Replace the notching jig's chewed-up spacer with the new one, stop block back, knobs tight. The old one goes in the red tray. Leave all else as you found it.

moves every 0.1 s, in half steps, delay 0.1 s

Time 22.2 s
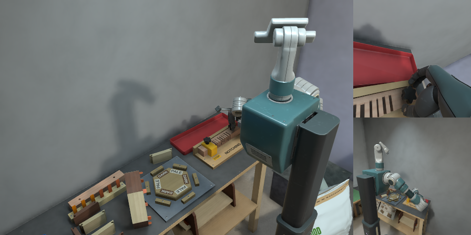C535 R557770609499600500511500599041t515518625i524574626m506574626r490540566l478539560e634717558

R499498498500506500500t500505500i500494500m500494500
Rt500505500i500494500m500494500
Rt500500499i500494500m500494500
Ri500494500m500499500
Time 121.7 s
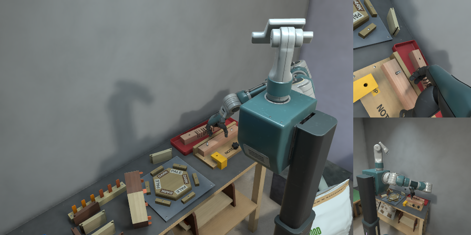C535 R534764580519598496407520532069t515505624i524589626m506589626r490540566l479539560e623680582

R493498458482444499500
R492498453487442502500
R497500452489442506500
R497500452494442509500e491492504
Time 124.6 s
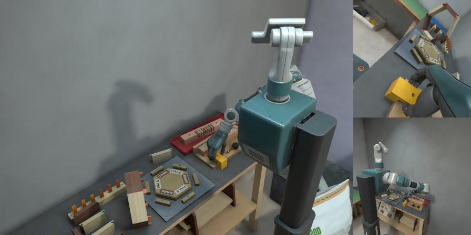C535 R531780557499600501424500435039t515519624i524573625m506573625r490540566l479539560e616688581

Rt501507499i499497499m500497499
Rt502524494i498490497m500489496r500500498l500500498
Rt504540486i498483495m499482493r500500497
R499496498t504542484i498480495m499481493l501500497
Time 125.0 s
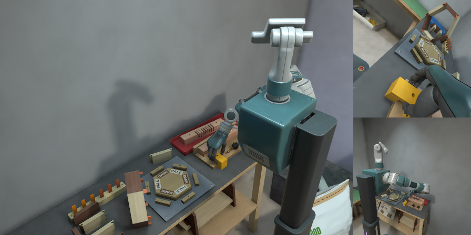C535 R531780557499600501424500435035t515521624i524572625m506572624r490540564l479539558e616688581

R500482497i498479494m499480493r500500497
R499466496i497478494r500500497l501501497
R499448498m499479492r500500497
R495442504t505541483r500500497l500500498
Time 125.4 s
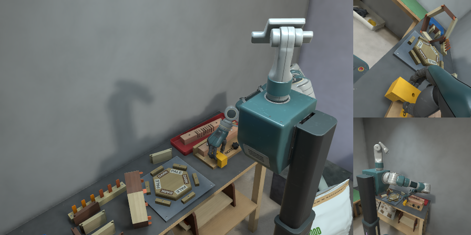C535 R531774557499600501424500435035t515521624i523571625m506571625r490540561l479540555e618685582

R488450521r500500497l500500498
R476466538
R466480558e476494508
R460490567t504541483r500501498l500501498
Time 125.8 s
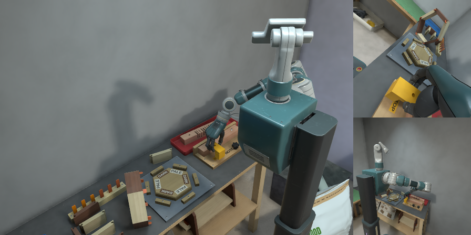C535 R527766565499600501424499435035t515521624i523572625m505571625r490540558l479540553e617682583

R463494560
R472496546
R485506526r499502499l500501499
R494516509
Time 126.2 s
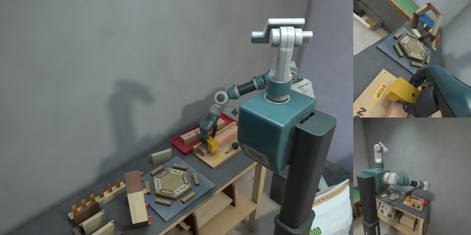C535 R521766576499600501424499435035t515521624i523572625m505571625r490541556l479541551e611683584

R500514500
hold
hold
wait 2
Rt503541483i499478493r500501500
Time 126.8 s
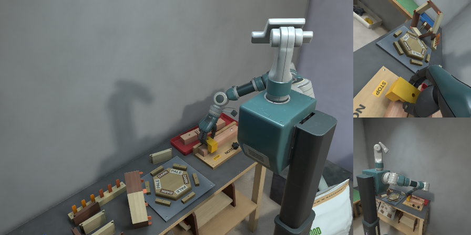C535 R521768576499600501424499435035t515521624i523572625m505571625r490542556l478542551e611684584

hold
R499500496
hold
hold
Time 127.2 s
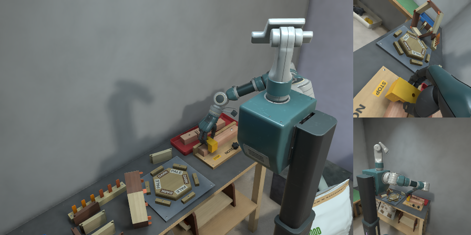C535 R521768576499600501424500435035t514521624i524571625m506571625r490543556l478542551e610685584

hold
R499500498499504498500
R499504498498506497500
R500510497498504497500
R499514496
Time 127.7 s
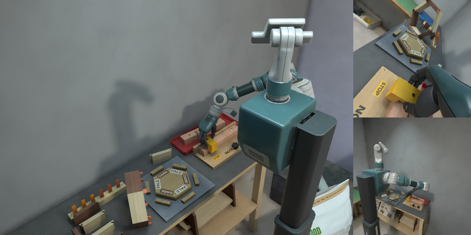C535 R521769576500600500422500437035t514521624i524571625m506571625r490543556l478542551e610685584

hold
R500502497
hold
hold
R500508497
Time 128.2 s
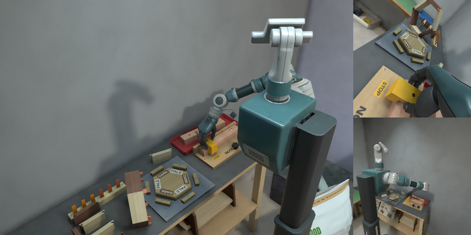C535 R521770576500600499422500437035t513521624i524571625m506571625r490543556l478542551e609686583

R502516496
R502516496
R502512496
R500512497
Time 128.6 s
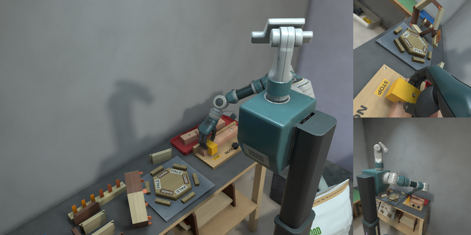C535 R521773576500600499422500437035t513521624i524571625m506571625r490543556l478542551e609688583

R500510497
R502508496t507541483
hold
hold
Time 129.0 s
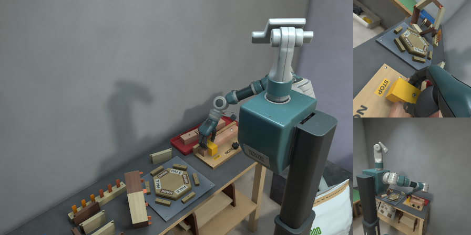C535 R521774576500600499422499437035t514521624i524571625m506571625r490543556l478542551e609688583

R502502496499502498500e497496502
R502498496
R502492496498502497500
R502488496498502497500
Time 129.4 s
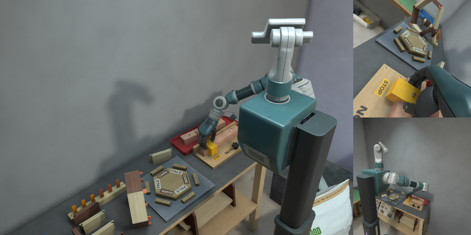C535 R521774576501600499421500438035t514521624i524571625m506571625r490543556l478542551e608687583

hold
R502492496
hold
hold
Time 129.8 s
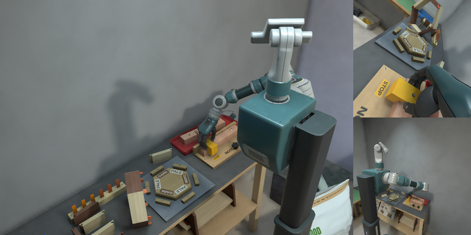C535 R521773576501600498421500439035t513521624i524571625m506571625r490543556l478542551e609686583

R502498493503500500500
R502500493504500502500
R502506493
R504510495
R504510495
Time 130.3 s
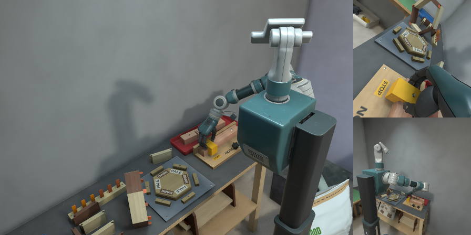C535 R521773576500600500421500439035t513521624i524571625m506571625r490543556l478542551e609687583

hold
hold
R504498495
R504494495
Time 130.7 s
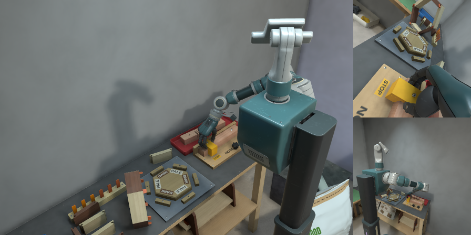C535 R521774576500600500421500439035t513521624i524571625m506571625r490543556l478542551e609687583

R504488495t508541483
R504484495499500498500
hold
hold
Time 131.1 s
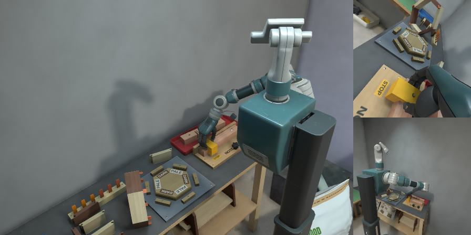C535 R521772576501600499421500439035t514521624i524571625m506571625r490543556l478542551e609686583

hold
R504500492500498500500
R504504492501498502500
R504508492
R504514492
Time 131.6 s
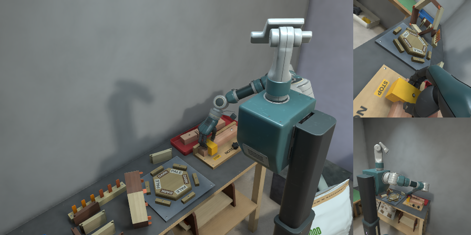C535 R521773576499600500421500438035t514521624i524571625m506571625r490543556l478542551e610687583

hold
hold
hold
R504498492
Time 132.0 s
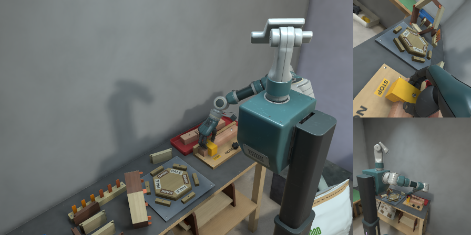C535 R521774576499600500421500438035t514521624i524571625m506571625r490543556l478542551e609687583

R504494492
R504488492499498498500
R504484492
R504486492499500498500
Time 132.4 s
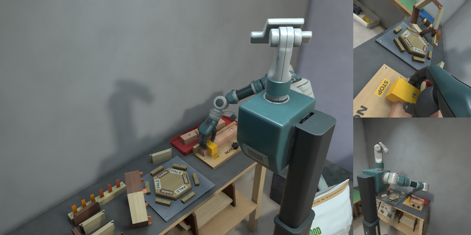C535 R521772576500600500422500438035t514521624i524571625m506571625r490543556l478542551e610687583

hold
hold
R501498494t509542483i497478493
R499502496500500500500
R499504496
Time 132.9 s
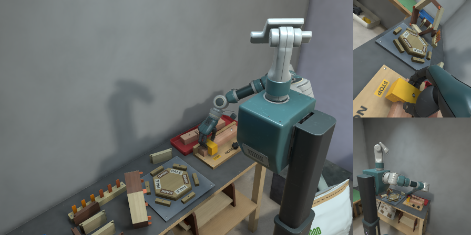C535 R521772576500600499422500438035t515521624i523571625m505571625r490543556l478542551e609687583

R500506497
R502508496
hold
R502506496
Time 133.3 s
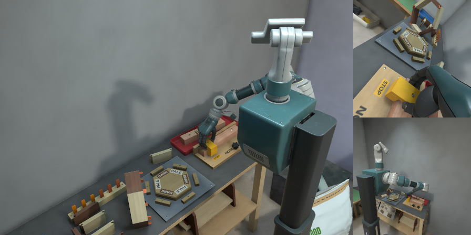C535 R521773576500600499422500438035t516521624i523571625m505571625r490543556l478542551e609687583

hold
R502506496
hold
R502506496t504542483
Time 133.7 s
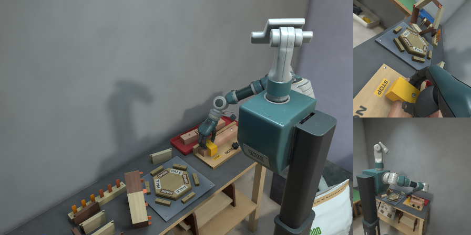C535 R521774576500600499422500438035t517521624i523571625m505570624r490543556l478542551e609688583

hold
R504506495
hold
hold
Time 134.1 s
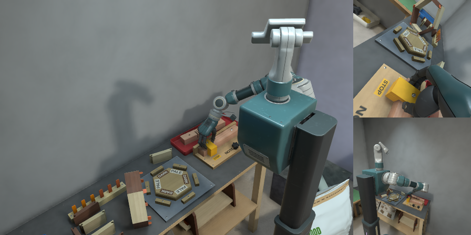C535 R521774576500600499422500438035t516521624i523571625m505570624r490543556l478542551e609688583

R502502496500496497500
R500500497499492496500
R500502497498490497500
R502502499499488498500e484500502
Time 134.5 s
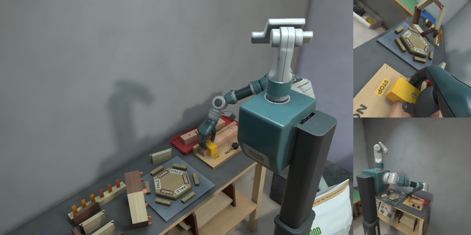C535 R521774576502600499425500434035t516521624i523571625m505570624r490543556l478542551e607688583

R502502499
R500502497
R500502497500502500500t503542483i498478493m500481493
R500500497500504500500
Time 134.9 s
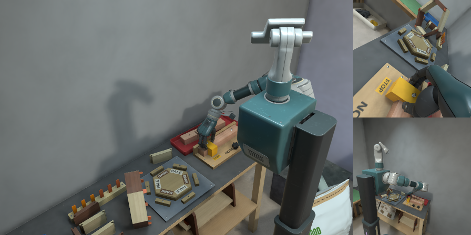C535 R521775576502600499426500432035t516521624i523571625m505570625r490543556l478542551e606688583

hold
hold
Rt503532490i499484496m500485495
Rt501512498i500494499m500495499
R500500497t500499500i500501500m500501500
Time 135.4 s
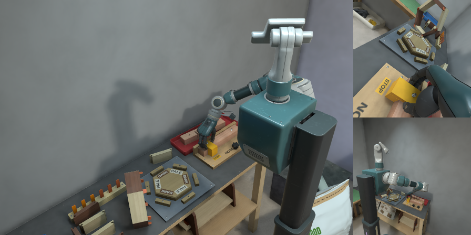C535 R521775576502600499425500433036t515520624i524571625m506571625r490543556l478542551e606688583

Rt500499500i499501500
Rt500499500i499502500m500502500
Rt500499500i500502500m500502500
Rt500494499i500506500m500506500r500499501l500499501
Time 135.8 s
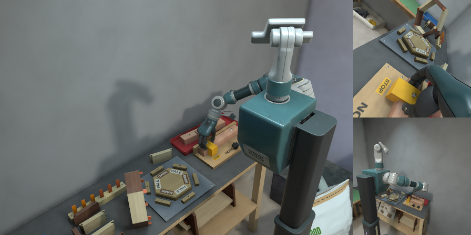C535 R521775576502600499425500433040t514518624i523573625m506573625r490543556l478542551e606688583

Rt501490500i500513500m500513501r500500503
Rt501492500i501515500m500515501r500499504l500499504
Rt500496500i501513499m500513500r500497504l500499503
Rt499500500i500501500m500510500r500498506l501499506
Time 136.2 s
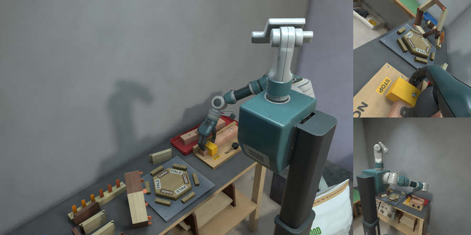C535 R521775576502600499425500433064t515509624i524590625m506587625r490540561l478540554e606688583

Rt500501500i500495500m501507500
Rm501504500l501499504
Rm501502501r500500502l500500502
Rm500500501
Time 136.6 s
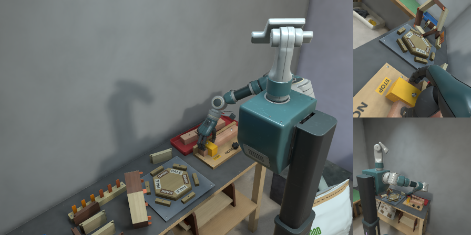C535 R521774576502600498425500433062t515510624i524584625m506590625r490540566l478539559e606688583

Rm500499501l500500501
R500498497m500498501
R500484497m500497501
R500468497m500497501
R503460498m500496500
R510464500m500496499
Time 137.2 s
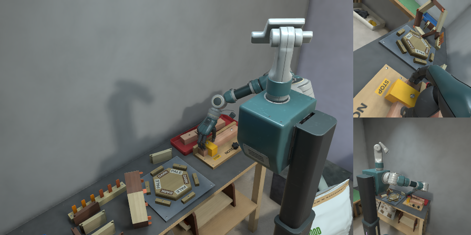C535 R521770576502600499426500433060t515510624i524584625m506586626r490540566l478539560e608685584

R528476501
R550488503501502502500m500499500
R572496506
R589498508501502502500
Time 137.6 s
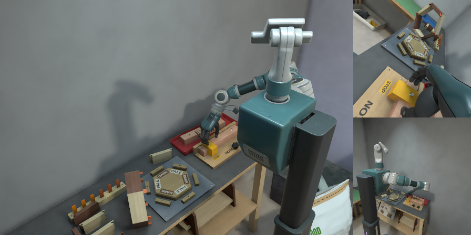C535 R531766577501600499425500434059t515510624i524584625m506584625r490540566l478539560e618682583

R596498508501502502500e580476480
R596500508501504502500e578474477
R583500508501504502500e568474477
R569504506501502502500
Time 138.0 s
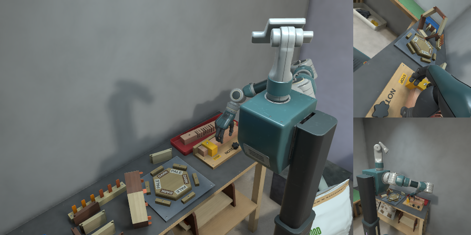C535 R548766579500600500424500436059t515510624i524584625m506584625r490540566l478539560e634677578

R546516501
R527530500
R510540500
R502540499
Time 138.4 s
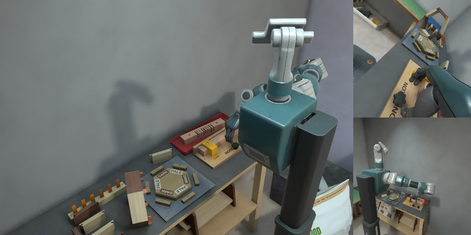C535 R557772580499600501423500436059t515510624i524584625m506584625r490540566l478539560e637678576

R499526496
hold
hold
R500498497
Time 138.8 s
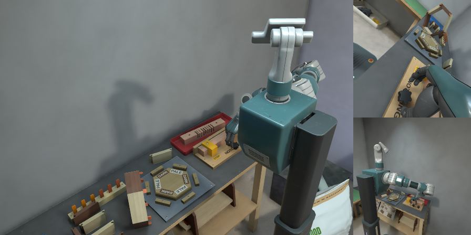C535 R557775580499600501423500436059t515510624i524584625m506584625r490540566l478539560e635680577

R499500498t500503500i500497500m500497500
R500510500500506500500t500505500i500495500m500495500
R502520499500512500500t500505500i500495500m500495500
R503524498500514500500t500504500i500495500m500495500
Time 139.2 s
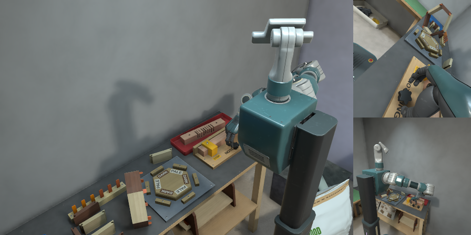C535 R557777581499600501422500438052t515513624i524580625m506580626r490540566l478539560e635681576

R502522499501512502500t500504500i500495500m500495500
R500514497t500504500i500495500m500495500
Rt500504500i500495500m500495500
Rt500504500i500495500m500495500
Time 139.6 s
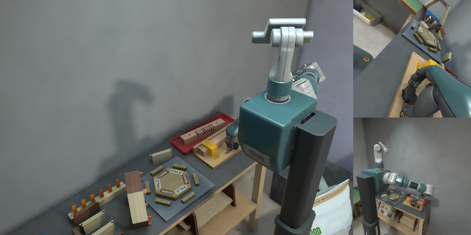C535 R557781581498600501418499443041t515518624i524574625m506574626r490540566l478539560e635682576

R499498498500502500500t500504500i500496500m500495500
Rt500504500i500496500m500495500
R500500497502500499500t500504500i500496500m500494500
Rt500499500i500495500m500499500
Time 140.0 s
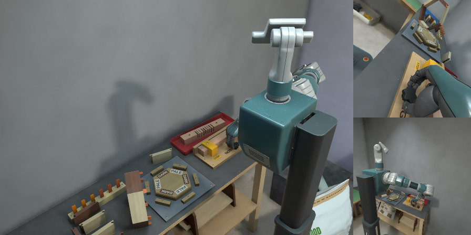C535 R557781581499600501417499444032t515521625i524569625m506568626r490540566l478539560e635682576

R499496496500500500500t501515497i499494499m500493497r500500499l500500499
R499476498t503532490i498488496m499486494r500500497l501500497
R499454498t505544481i497482493m499480491
R499430498t504542482i498481493r500500497l501501497
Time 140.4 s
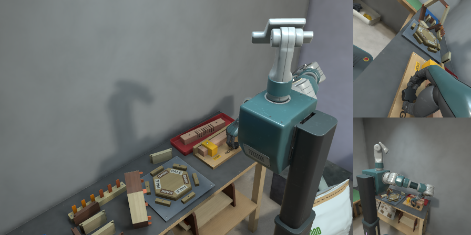C535 R557776581499600501417499444029t516524624i523568625m506567625r490540563l479539557e637680576

R494420495500502500500t504542482i498478493m499479491r500500497l501500498
R478430497500508500500m499478490l500500498
R456454495500514500500r500500497l500500498e492482509
R427478492500522500500
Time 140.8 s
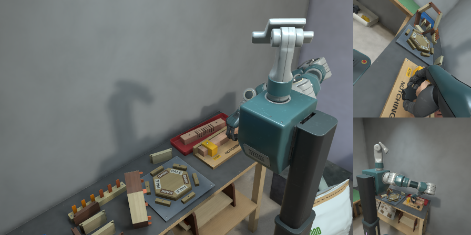C535 R554764580498600501415499447029t516524624i524567625m507567625r490540561l479539555e640674576

R403490490500530500500i497479492r500501497l500501498
R390498487500536500500
R390496487500536500500
R404496489500532500500r500501498l500501498
